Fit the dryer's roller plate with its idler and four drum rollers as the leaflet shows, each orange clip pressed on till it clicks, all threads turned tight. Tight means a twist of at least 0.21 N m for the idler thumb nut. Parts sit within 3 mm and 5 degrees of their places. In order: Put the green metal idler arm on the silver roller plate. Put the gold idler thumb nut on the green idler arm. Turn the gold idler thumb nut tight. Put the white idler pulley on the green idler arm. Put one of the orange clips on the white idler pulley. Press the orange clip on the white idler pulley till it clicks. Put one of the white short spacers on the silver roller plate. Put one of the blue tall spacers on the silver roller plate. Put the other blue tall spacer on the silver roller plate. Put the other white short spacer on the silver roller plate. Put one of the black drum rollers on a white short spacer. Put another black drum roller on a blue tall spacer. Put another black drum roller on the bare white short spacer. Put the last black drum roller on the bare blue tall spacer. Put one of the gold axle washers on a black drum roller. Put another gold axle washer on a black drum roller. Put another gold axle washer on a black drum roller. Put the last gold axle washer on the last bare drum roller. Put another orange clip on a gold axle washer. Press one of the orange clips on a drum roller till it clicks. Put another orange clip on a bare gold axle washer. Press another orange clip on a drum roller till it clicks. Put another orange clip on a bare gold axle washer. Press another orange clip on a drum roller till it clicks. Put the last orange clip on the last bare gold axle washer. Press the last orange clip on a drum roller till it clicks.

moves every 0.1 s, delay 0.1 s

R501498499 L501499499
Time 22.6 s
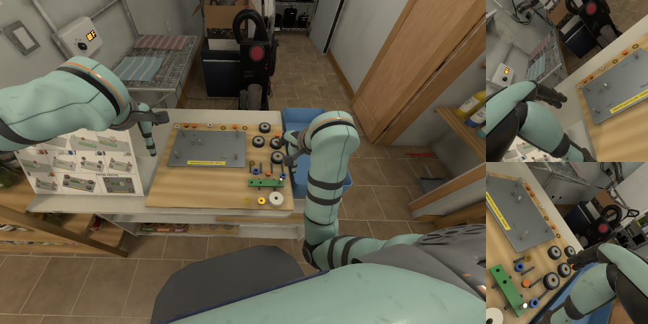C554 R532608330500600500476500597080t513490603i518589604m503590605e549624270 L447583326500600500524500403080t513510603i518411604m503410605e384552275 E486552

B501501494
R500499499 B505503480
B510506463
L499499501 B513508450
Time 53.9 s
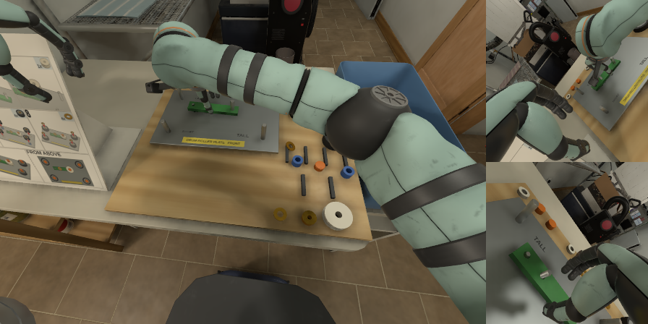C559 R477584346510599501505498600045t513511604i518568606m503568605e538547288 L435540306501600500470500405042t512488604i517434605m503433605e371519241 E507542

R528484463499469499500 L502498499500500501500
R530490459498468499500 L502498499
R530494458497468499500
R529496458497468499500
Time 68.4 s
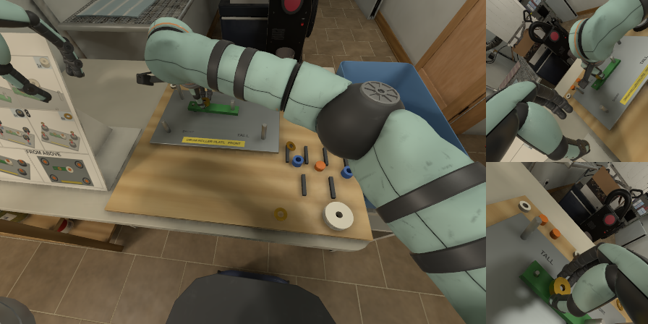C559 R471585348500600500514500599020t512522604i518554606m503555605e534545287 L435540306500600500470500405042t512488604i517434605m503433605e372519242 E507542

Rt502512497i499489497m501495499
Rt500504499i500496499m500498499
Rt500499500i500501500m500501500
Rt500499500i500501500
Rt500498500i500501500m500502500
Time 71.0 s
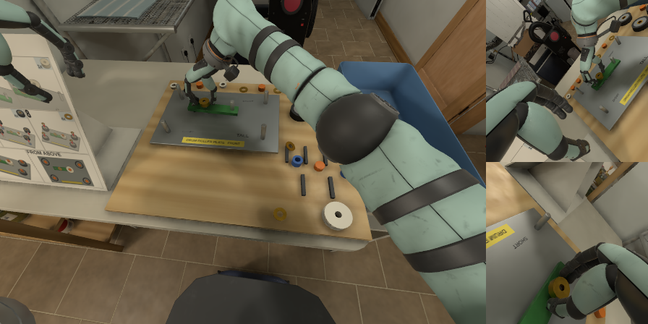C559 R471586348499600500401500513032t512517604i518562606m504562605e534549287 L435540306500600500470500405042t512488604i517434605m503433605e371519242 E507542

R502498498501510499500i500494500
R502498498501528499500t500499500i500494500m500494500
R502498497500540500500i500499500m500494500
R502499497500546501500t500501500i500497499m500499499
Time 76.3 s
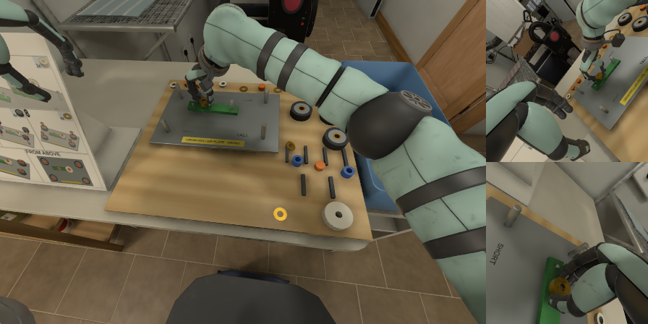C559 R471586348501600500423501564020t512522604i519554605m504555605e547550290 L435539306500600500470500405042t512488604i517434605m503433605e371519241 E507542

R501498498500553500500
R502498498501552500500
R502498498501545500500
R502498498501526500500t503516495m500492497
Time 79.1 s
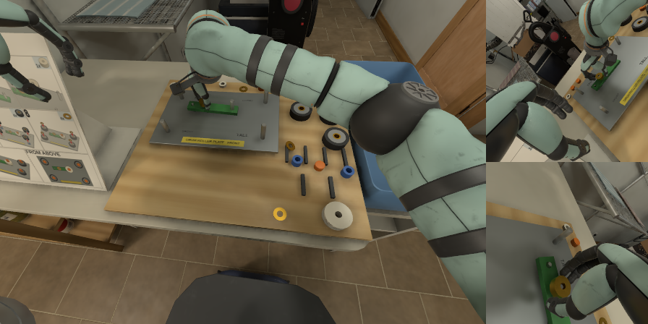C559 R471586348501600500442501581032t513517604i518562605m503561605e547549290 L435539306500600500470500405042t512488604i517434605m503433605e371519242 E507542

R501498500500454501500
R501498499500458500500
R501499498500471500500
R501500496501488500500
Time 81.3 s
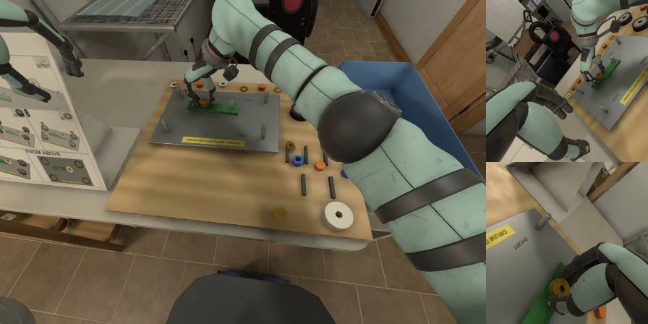C559 R471585348500600500401500513022t513520605i518554606m503554606e535549287 L435539306500600500470500405042t512488604i517434605m503433605e371519241 E507542

Rt501519495i500490497m500495498
R502498498501506500500i499489497m501493498
R502498499501522500500t500513496i499491497m501494498
R502498499500537500500t501514496e532505507
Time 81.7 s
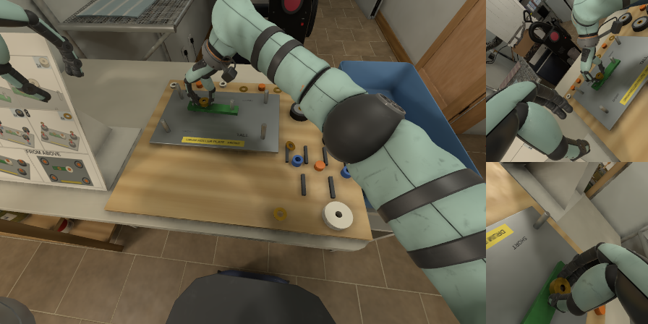C559 R471585348501600500402501522019t513522605i518554606m503554606e537550288 L435539306500600500470500405042t512488604i517434605m503433605e371519242 E507542

R502498498500545501500t501516495i499489496m500493497
R502498498500549501500t501517495i499488496
R502498498500551501500m500492497
R501498498500552500500
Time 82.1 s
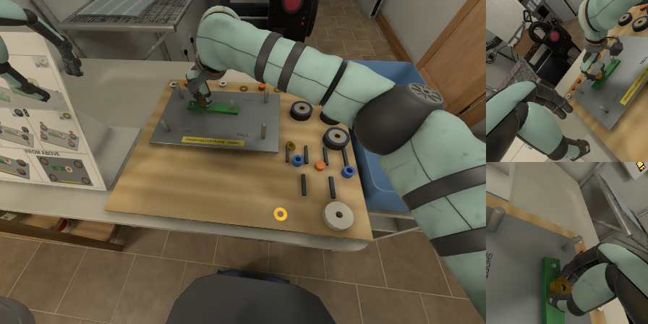C559 R471585347500600500439501579019t513523604i518555605m503555606e548548290 L435539306500600500470500405042t512488604i517434605m503433605e371519241 E507542

R502498498500553500500
R502498498501551500500
R502498497501534500500
R502498497501513500500
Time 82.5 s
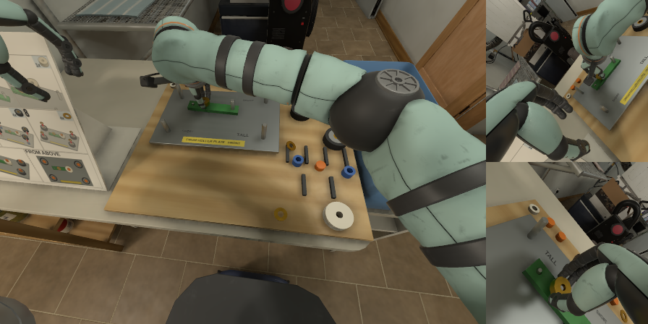C559 R471585348500600500509500600019t513523604i518555606m503555606e537542288 L435539306500600500470500405042t512488604i517434605m503433605e372519241 E507542

hold
R503497497500501499500
hold
R502498497
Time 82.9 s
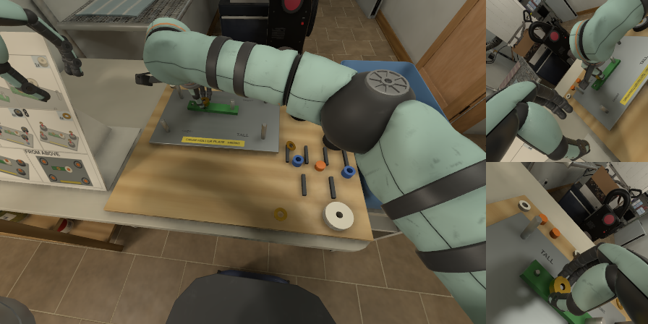C559 R471585347500600500515500599019t514523604i518555606m503555606e534542287 L435539306500600500470500405042t512488604i517434605m503433605e372519241 E507542

Rt500513496i499489496m500493497
Rt500506499i500495499m500497499
Rt500499500i500501500m500501500
hold
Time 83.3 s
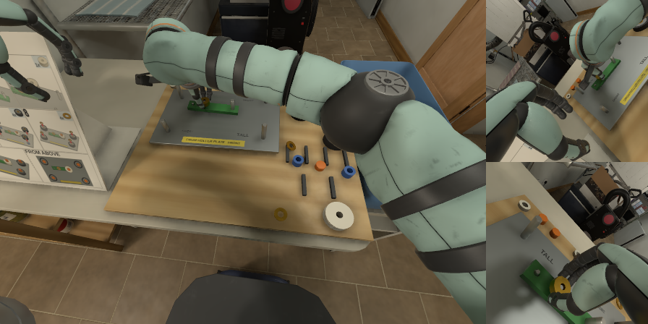C559 R471585347500600501515499599020t514523605i518556606m503556606e534542287 L435539306500600500470500405042t512488604i517434605m503433605e372519241 E507542

Rt500498500i500501500m500501500
Rt500497500i500501500m500502500
Rt500495500i500504500m500505500
Rt499496500i499504499m500505499
Rm500503499
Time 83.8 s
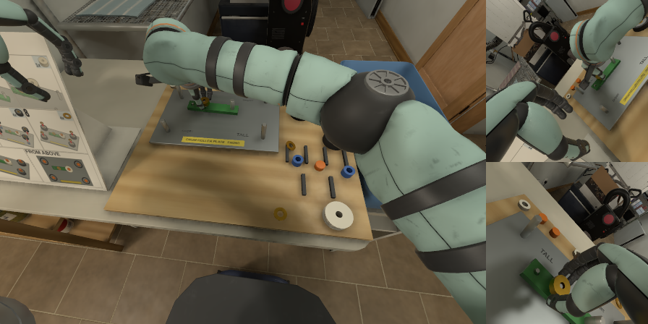C559 R471585347500600500515500599027t514520605i518560606m503559606e534542287 L435539306500600500470500405042t512488604i517434605m503433605e371519242 E507542

Ri500501500
R501498499500498500500
R501498499500482500500i500499500e515501504
R501498498500462501500
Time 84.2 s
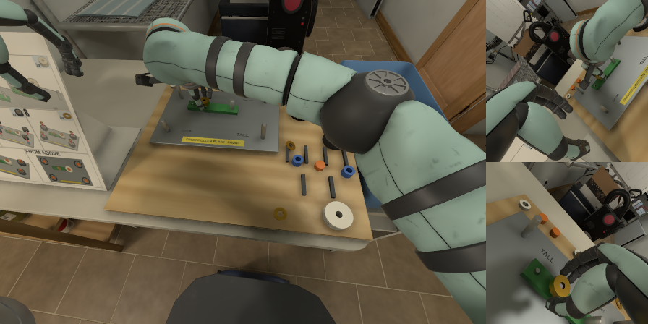C559 R471585348501600500514500599032t513517605i518562606m503562605e534542287 L435539306500600500470500405042t512488604i517434605m503433605e371519242 E507542

R502498498499451501500
R502499499500448500500
R501499499500448500500
R501498499500449501500
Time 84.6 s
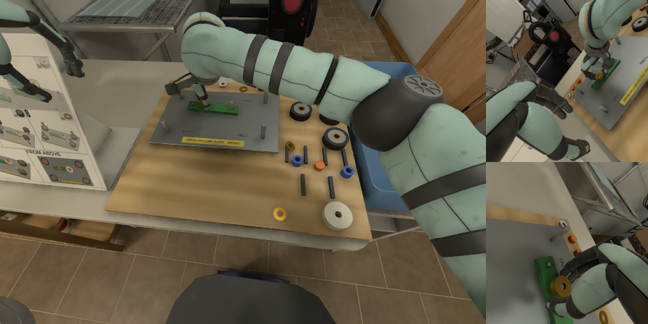C559 R471586347501600500449501586032t513517605i518561605m503562605e547547290 L435539306500600500470500405042t512488604i517434605m503433605e371519242 E507542

R501497499500451501500
R501498500500455501500
R501499499500465501500
R501499497500482500500
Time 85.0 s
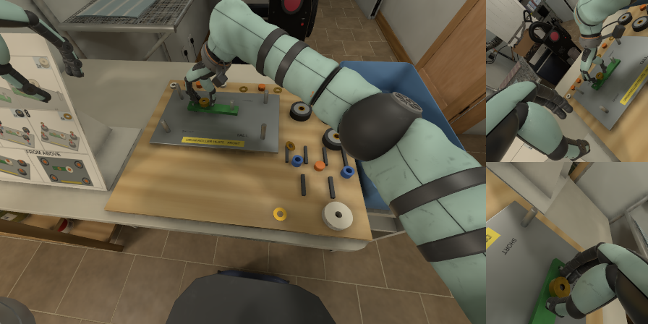C559 R471585348500600500404500529032t513517605i518561605m503562605e541550289 L435539306500600500470500405042t512488604i517434605m503433605e371519241 E507542

hold
R502498498501500500500
hold
hold
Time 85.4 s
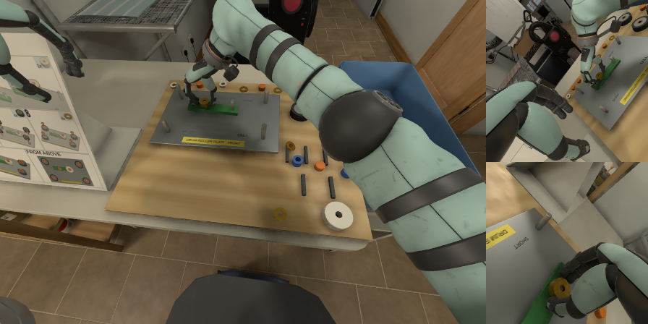C559 R471586348500600500401500513032t513517605i518561605m503562605e536549288 L435539306500600500470500405042t512488604i517434605m503433605e371519242 E507542

hold
Rt499502500i500498500m500498500
Rt499505500i500495500m500495500
hold
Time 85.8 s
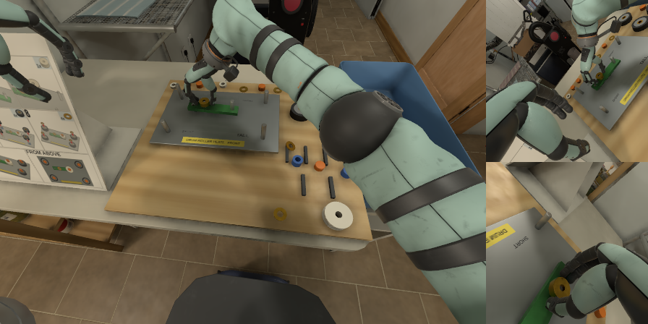C559 R471586348500600500401500513031t513517605i517561605m503562605e536549288 L435539306500600500470500405042t512488604i517434605m503433605e371519241 E507542

Rt500505500i500495500m500495500
Rt500499500i500495500m500495500
Ri500499500m500495500
Rm500495500
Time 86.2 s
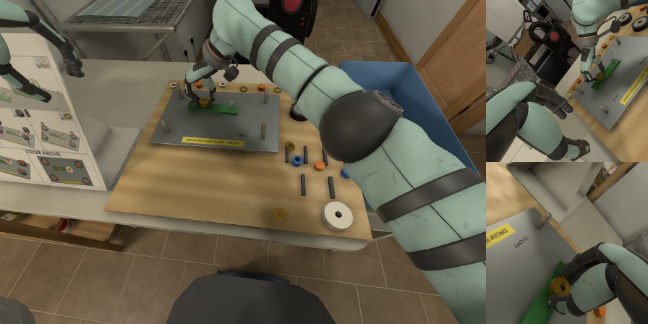C559 R471586348500600500401500513023t513520605i518556606m503556605e535549288 L435539306500600500470500405042t512488604i517434605m503433605e371519242 E507542

Rt501508499i500496499m501500500
Rt501514497i500492498m501499499
Ri500493498
R502498498500502500500t500513497i500492498m500497498
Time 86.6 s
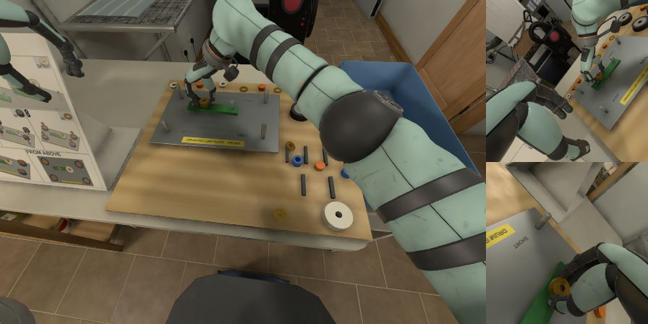C559 R471586348500600500401500513021t513521605i518555605m504555605e536549288 L435539306500600500470500405042t512488604i517434605m503433605e371519242 E507542

R501498499500517500500t500512497
R501498498500534500500
R502498497500543500500t501514497i499492498m500496499
R502498498500548501500t502515496i499491497e517487503
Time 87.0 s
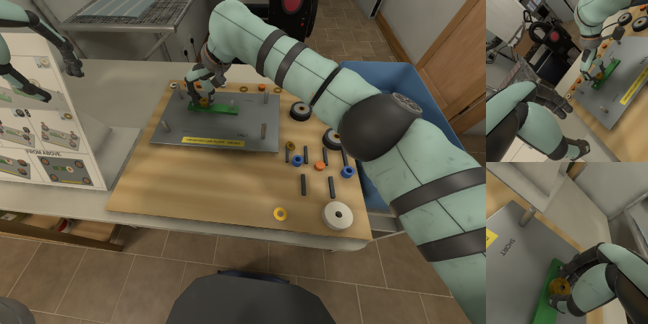C559 R471586348501600500411501546020t512522604i519555605m503555605e544551289 L435539306500600500470500405042t512488604i517434605m503433605e371519242 E507542

R501498498500551501500t503516495i499489496m500494498
R501499498500551500500
R501499498500552500500t502515496
R501498498501552500500t502514496
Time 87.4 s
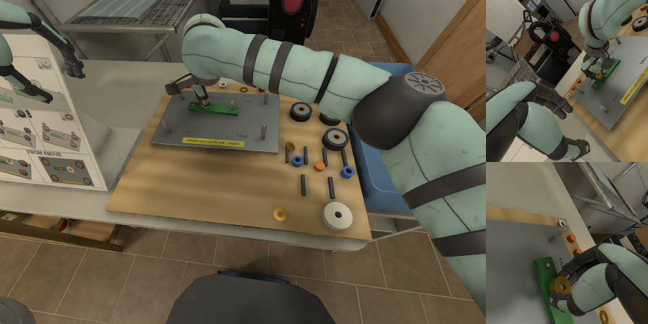C559 R471586348500600499469501595019t513524604i519555605m503556605e546545290 L435540306500600500470500405042t512488604i517434605m503433605e371519242 E507542

R501498498501540499500
R501498498501519499500
R502498497
hold
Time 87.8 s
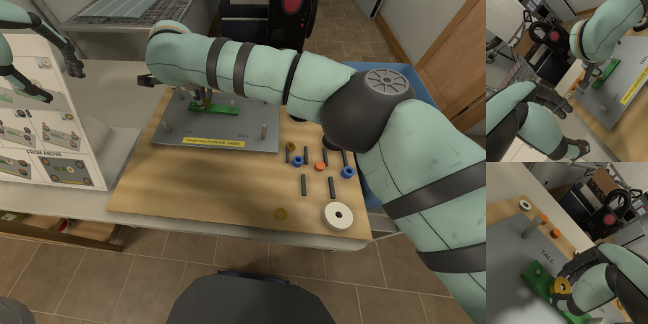C559 R471586348500600500515500599019t513523604i519555605m503556605e534541287 L435540306500600500470500405042t512488604i517434605m503433605e372519242 E507542

hold
Rt501507498i499494498m500497499
Rt499500500i500500501m500501500
Rt500499500i500501500
Rt500498500i500501500m500502500
R501498498t500498500i500501499m500502500
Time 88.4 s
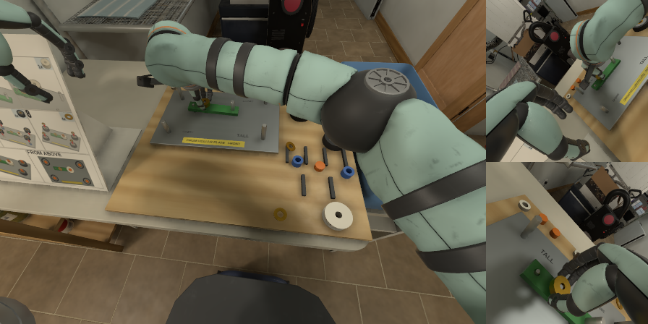C559 R471586348500600501515499599023t513522604i519558606m503557605e534541287 L435540306500600500470500405042t512488604i517434605m503433605e371519242 E507542

Rt500497500i500502500m500503500
Rt500497500i500503500m500503500
Ri500503500
Rt500498500
Ri499501500
R501498499500489500500i499500500
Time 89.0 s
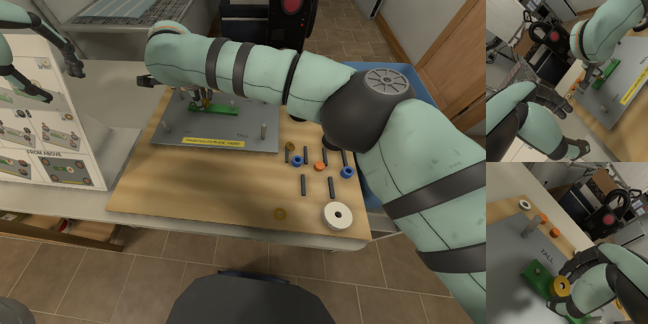C559 R471586348500600500514499599030t513518604i519561605m503561605e533541287 L435540306500600500470500405042t512488604i517434605m503433605e371519242 E507542

R501499499499468500500
R502499499499453500500
R502498499500448501500e531514507
R502498499500448501500
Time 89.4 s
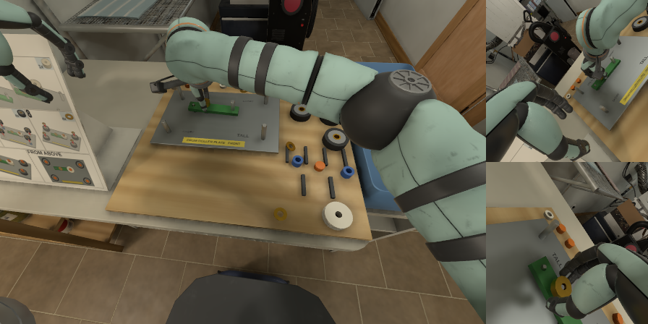C559 R471586348501600499473501596031t513518604i518561605m503561605e543544290 L435540306500600500470500405042t512488604i517434605m503433605e371519242 E507542

R502498499500448501500
R501498499500450501500
R501498500500454501500
R501499499500461501500
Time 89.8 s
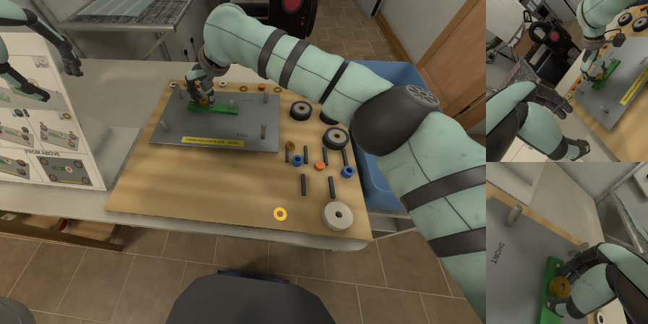C559 R471585347501600500413501549031t513518604i518561605m503561605e546550290 L435539306500600500470500405042t512488604i517434605m503433605e371519241 E507542

R501499497500477501500
R501499497
R502498497501499499500
R502498498
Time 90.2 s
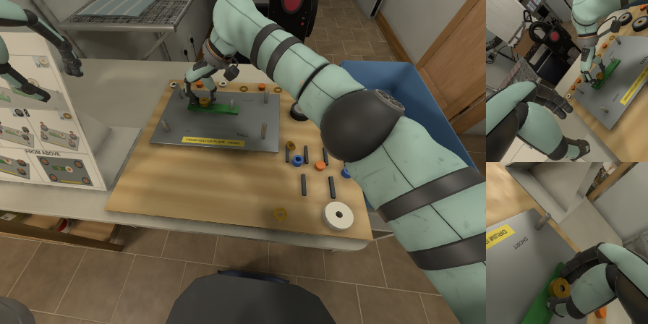C559 R471586348499600499401500513031t513518604i518561605m503561605e536548288 L435539306500600500470500405042t512488604i517434605m503433605e371519241 E507542

hold
hold
Rt500503500i500496500m500497500
Rt500505500i500495500m500495500
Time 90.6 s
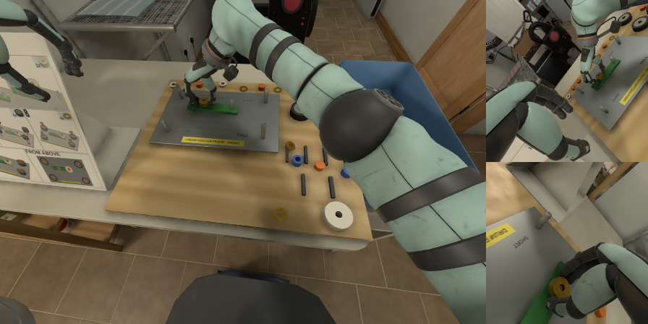C559 R471586348500600500401500513031t513518604i518561605m503561605e535548288 L435539306500600500470500405042t512488604i517434605m503433605e371519241 E507542

Ri500495500
Rt499499500i500495500m500495500
Ri500495500m500495500
Ri500499500m500495500
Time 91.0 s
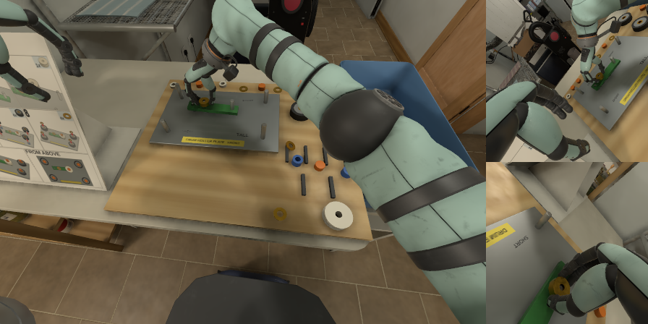C559 R471585348500600500401500513023t513520605i518556606m503556605e535548288 L435539306500600500470500405042t512488604i517434605m503433605e371519241 E507542

Rt500502500i499498500m501500500
Rt500509498i499495498m501499499
Rt501515497i499491497m501497498
Rt501512497m500496498
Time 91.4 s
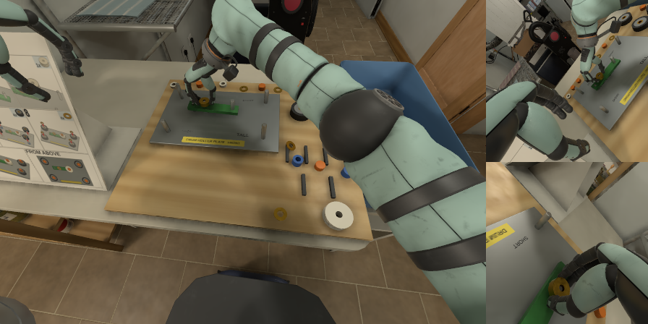C559 R471585348500600500401500513022t513520604i518555606m504554605e535548288 L435539306500600500470500405042t512488604i517434605m503433605e371519242 E507542

R502498498500504500500
R502497498500520500500t500511498m500496499
R502498498500536500500t500512497i500491497m500495498
R502498497500545501500t500514497i500490497
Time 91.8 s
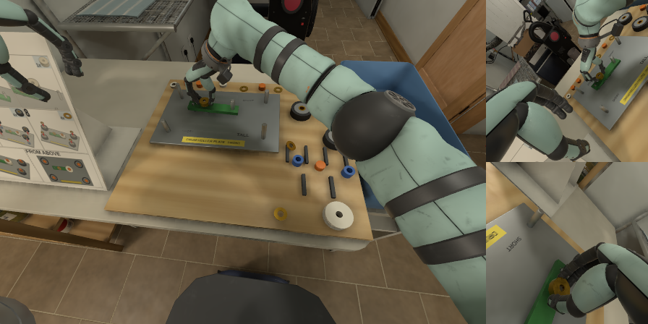C559 R471585348501600500406501534020t513521604i518554605m503554605e541550289 L435539306500600500470500405042t512488604i517434605m503433605e372519241 E507542

R502498497500549501500t501515496i499489497m500494498
R501498497500551501500i499488496m500493497e497480500
R501498498501552500500
R501498498501552500500m501492497
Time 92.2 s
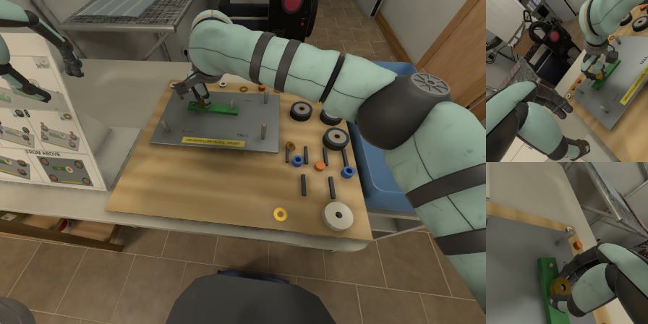C559 R471586348500600499454501589020t512523604i518555605m503555605e548545290 L435540306500600500470500405042t512488604i517434605m503433605e371519241 E507542

R501498498500551500500
R501498497501536500500
R501498497501515499500
hold
